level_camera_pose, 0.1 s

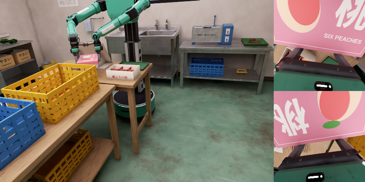R -589 478 1739, -1 100 1, 14 1 -99, 110. L -387 479 1768, 0 100 0, -14 0 99, 110. Base. Camera 1435, -3 43 90, 100 7 0
R353619685499600501514501401110 L403620692500600500486500599110 B500500500

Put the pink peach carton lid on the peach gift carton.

R353619684499600501517501402110 L401619693500600500483500598110
